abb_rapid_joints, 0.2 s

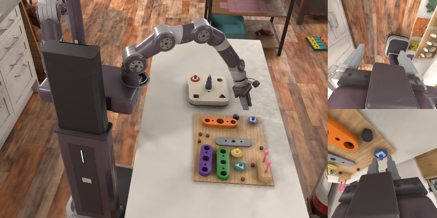R joints 67 53 17 73 -43 25 -99, 216 -714 87, -15 -38 -91, 93 -36 0, 27. L joints 24 19 14 92 0 55 -24, 435 353 288, 0 0 -100, 0 -100 0, 94. Torso joints 731. Base. Camera -1220 -594 1219, 75 16 -64, 22 -98 1
T_ROB_R: MoveAbsJ [66.8,53.3,17.3,72.8,-42.5,24.9,-98.7], vmax, fine, tool0;
T_ROB_R: g_MoveTo 26.5;
T_ROB_L: MoveAbsJ [23.9,19.2,14.0,91.9,0.1,55.1,-23.9], vmax, fine, tool0;
T_ROB_L: g_MoveTo 94.0;
Set_torso [731.3];
Set_base [0.0,0.0,0.0];

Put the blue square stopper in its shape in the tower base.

T_ROB_R: MoveAbsJ [69.1,56.4,15.8,69.8,-42.2,24.7,-101.4], vmax, fine, tool0;
T_ROB_L: MoveAbsJ [23.8,19.3,14.0,91.8,0.0,55.1,-23.9], vmax, fine, tool0;
Set_base [0.0,0.1,0.0];
